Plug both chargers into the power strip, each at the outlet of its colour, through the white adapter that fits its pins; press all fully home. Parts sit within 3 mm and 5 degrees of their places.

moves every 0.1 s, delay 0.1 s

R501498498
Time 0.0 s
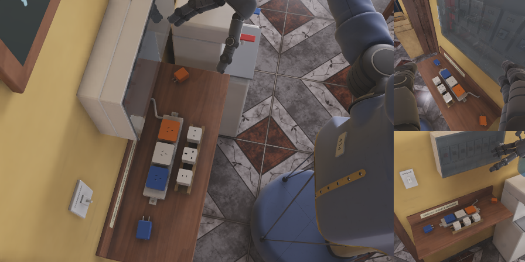C571 R497718389433549445437501578152t500408677i515590678m485590678e586738517

B500503498
B501512494
B502523488
R501498494 B503533481
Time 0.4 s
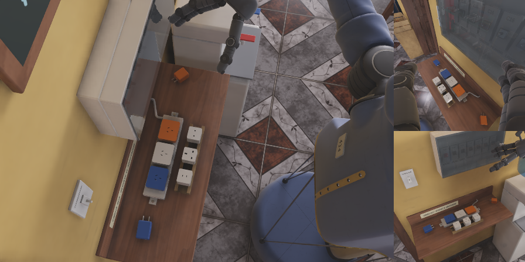C571 R497718387432549446438502579152t500408677i515590678m485590678e588738513

B504543476
B504552472
B505558468
B506563465
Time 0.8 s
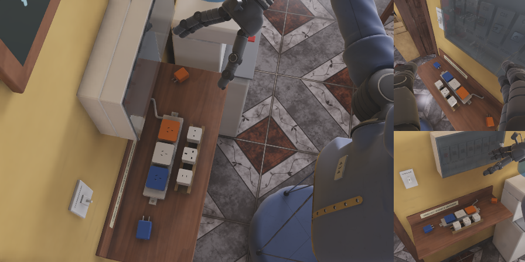C571 R499718376428549452445501584152t500408677i515590678m485590678e601738494

B506565464
B506565464
B506563465
B506559468
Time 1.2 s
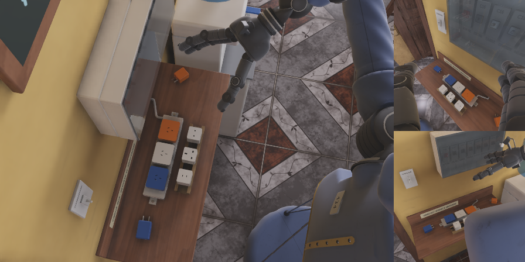C571 R501718362423549460455501589152t500408677i515590678m485590678e615738469

B505553472
B504545475
B503535480
B502524487
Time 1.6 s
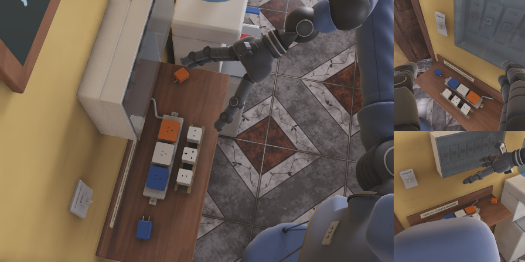C571 R500718352420549466461501592152t500408677i515590678m485590678e624739450

B501512494
B499507496
B497512493
B495522487
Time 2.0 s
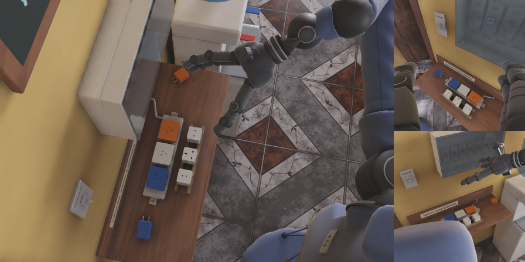C571 R501718352420549467463502593152t500408677i515590678m485590678e626739447

B493532481
B491542475
B489551470
R501499499 B487558467
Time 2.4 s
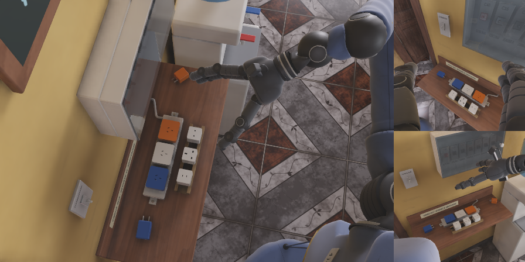C571 R506718339417549473470501595152t500408677i515590678m485590678e635738425

B487562464
B487564463
B487563463
B487561465
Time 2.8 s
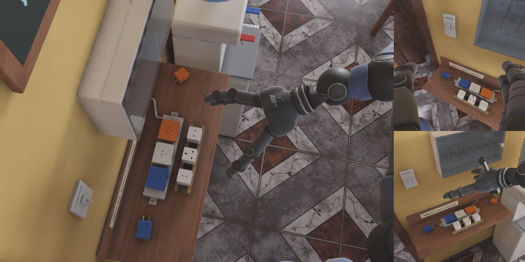C571 R511718323415549483481501598152t500408677i515590678m485590678e650738394

B488557467
B489550471
B491542476
B493532482
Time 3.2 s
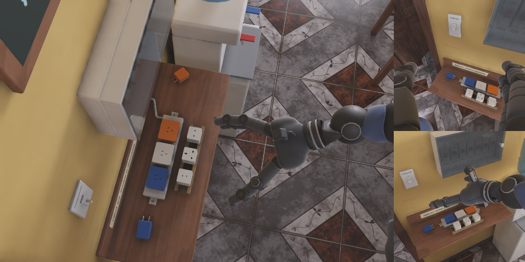C571 R514718309414549490490501599152t500408677i515590678m485590678e660739367

B495520488
B497509494
hold
hold
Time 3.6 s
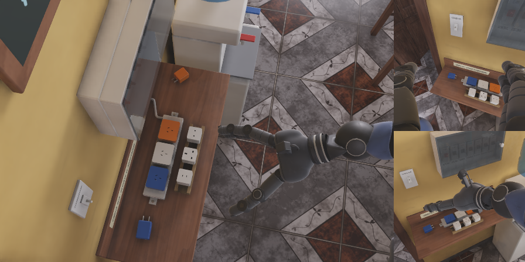C571 R516718306413549492492502600152t500408677i515590678m485590678e663739360

hold
hold
hold
hold
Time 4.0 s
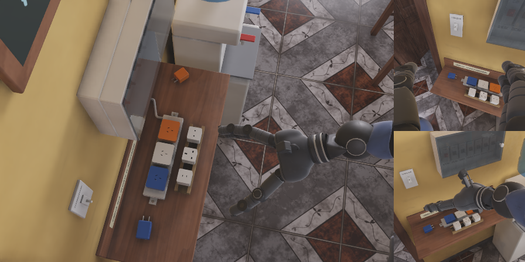C571 R515718306413549492492502600152t500408677i515590678m485590678e661738361

hold
hold
hold
R500499498492504498500t500503500i500497500m500497500
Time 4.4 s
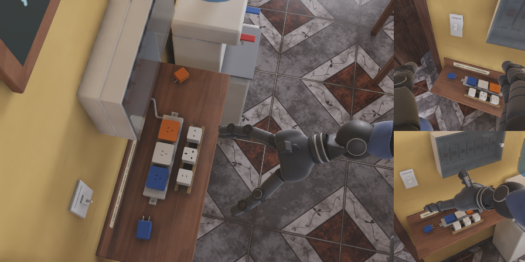C571 R515718306413549492492502600152t500408677i515590678m485590678e662738361

R499500499483509495500t500512500i500489500m500489500
R498502501476513492500i500489500m500489500
R497504503471516490500t500510499i500489499m500489499
R497508507468519489500t500508499i500490499m500490499
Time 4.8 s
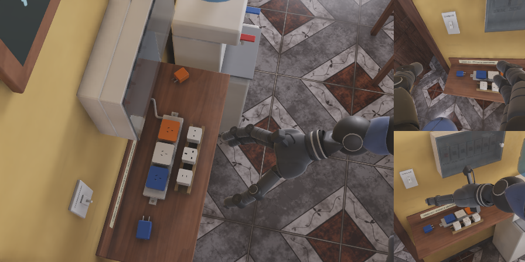C571 R515719307417555490512535593134t500421677i515577678m485577678e656738363

R496511509466521488500t500507500i500489500m500489500e501498499
R495514510467522487500t500506500i500488500m500488500e504494498
R495515511468523487500t500506500i500488500m500488500e507491496
R494517513469524486500t500507500i500488500m500488500e507493498
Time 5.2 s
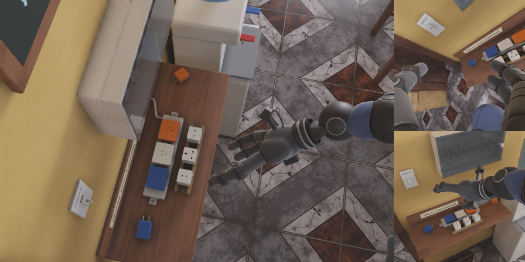C571 R513726312424564485547569555111t500429677i515563678m485563678e656735363

R494519516469525486500t500508500i500488500m500488500e505496498
R493522517470527485500t500508500i500488500m500488500e502497500
R493523518470527485500t500509500i500488500m500488500e501497499
R492523518472528485500t500509500i500495500m500495500e500494499
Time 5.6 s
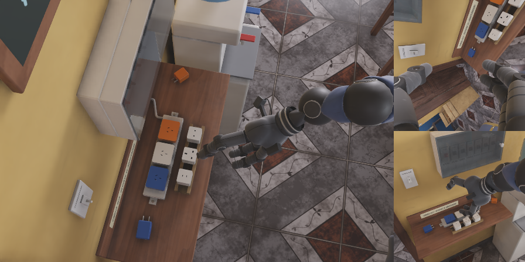C571 R510736320433572481573568497087t500439677i515549678m485549678e655732363

R492524519473529484500t500510500i500495500m500495500e498493500
R492525519474529484500t500509500i500496500m500496500e496493500
R492526519475529484500t500511500e495493500
R492526520476530483500t500506499i500494499m500494499e493492501
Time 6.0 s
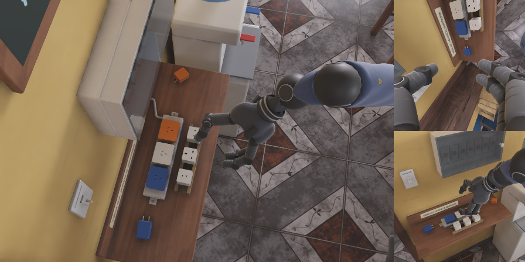C571 R506748329442578477573536442070t500451677i515543678m485543678e652729363

R491526521477531483500t500502500i500499500m500499500e493490501
R491527520479532483500t500505500i500497500m500497500e491486500
R491527520480532482500t500502500i500502500m500502500e489485501
R492527520481532482500e486486501
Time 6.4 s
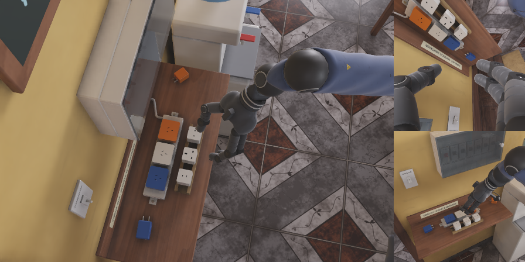C571 R503759338451583475545499411063t500456677i515541678m485541678e648724364

R491528521482533481500i500502500m500502500e484487502
R491528521483534481500e482483501
R491527520484534481500e480483501
R492527519485534481500e478482500
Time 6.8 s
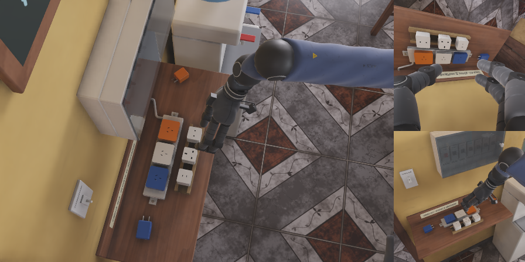C571 R499773349463588471485464408064t500456676i515543678m485543678e638715364

R492527519486534481500e475480499
R492526519488535480500e472486501
R492526518489536479500e469487501
R492527517490536479500e467491501
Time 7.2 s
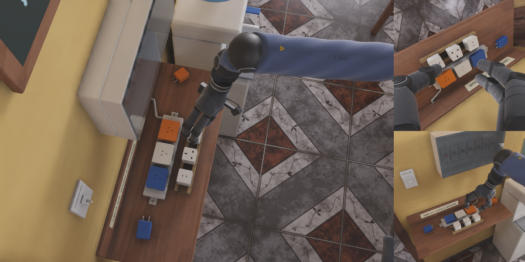C571 R496786358475592469431460439064t500456676i515543678m485543678e626708364

R493525516491536479500e466492500
R494525514492536479500e465492499
R494523512493536479500e465497500
R495521508495532481500e468499500
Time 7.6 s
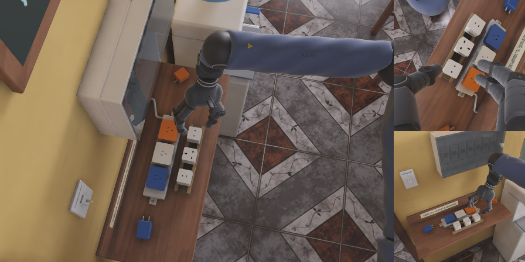C571 R493797365487593466402483491064t500456676i515543678m485543678e611705364

R496518505497527484500e472496498
R497515502499518490500e481499499
R499514500500509495500
R500509498
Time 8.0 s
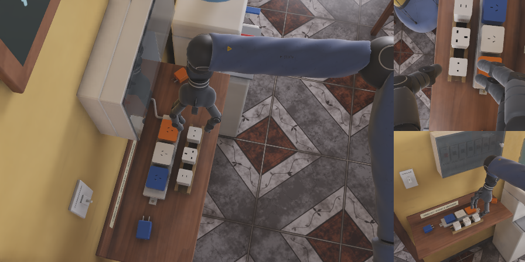C571 R492805367493594466402500520064t500456676i515543678m485543678e603704364

hold
hold
R500498498500500500500
R500499499t500503500i500497500m500497500
R501507498t500505500i500495500m500495500
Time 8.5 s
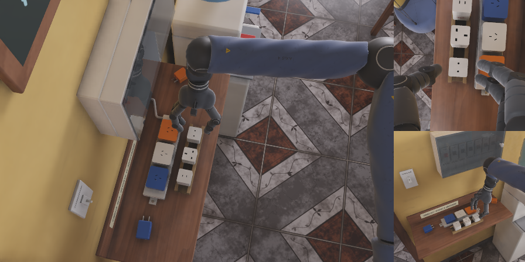C571 R491806367493594466402500520064t500456676i515543678m485543678e602705364

R501516497501500499500
R501521497t500502500i500499500m500499500
R501520496501501500500t500509498i500493499m500493499
R501516496t500502500i500498500m500498500
